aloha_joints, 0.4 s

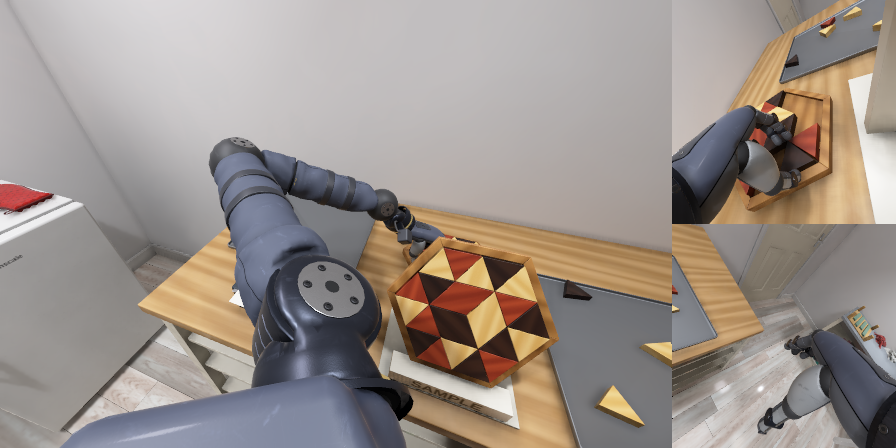R joints 97 38 -56 89 -114 102 -139, 598 -216 341, 0 0 -100, 100 0 0, 96, tips 15 -12 123, 21 106 124, 4 106 125, -13 107 122, -28 104 102. L joints 71 113 -94 116 103 -21 -11, 388 494 45, 17 -13 -98, -98 7 -18, 43, tips 15 -17 125, 25 -75 126, 5 -76 126, -10 -42 58, -21 -40 53. Torso joints 641. Base. Head 80 37. Camera 66 86 526, 14 78 -61, 98 -18 0
[1.232, 1.966, -1.635, 2.021, 1.805, -0.360, -0.198, 0.45, 0.015, -0.017, 0.125, 0.025, -0.075, 0.126, 0.005, -0.076, 0.126, -0.010, -0.042, 0.058, -0.021, -0.040, 0.053, 1.690, 0.672, -0.981, 1.555, -1.988, 1.787, -2.426, 1.00, 0.015, -0.012, 0.123, 0.021, 0.106, 0.124, 0.004, 0.106, 0.125, -0.013, 0.107, 0.122, -0.028, 0.104, 0.102, 0.641, 0.000, 0.000, 0.000, 1.391, 0.650]

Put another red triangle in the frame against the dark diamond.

[1.419, 2.117, -1.654, 1.963, 2.120, -0.677, -0.663, 0.58, 0.015, -0.012, 0.125, 0.024, -0.082, 0.126, 0.006, -0.082, 0.126, -0.010, -0.042, 0.064, -0.021, -0.039, 0.059, 1.691, 0.671, -0.981, 1.555, -1.989, 1.788, -2.425, 1.00, 0.015, -0.012, 0.123, 0.021, 0.106, 0.124, 0.004, 0.106, 0.125, -0.013, 0.107, 0.122, -0.028, 0.104, 0.102, 0.641, 0.000, 0.000, 0.001, 1.390, 0.649]
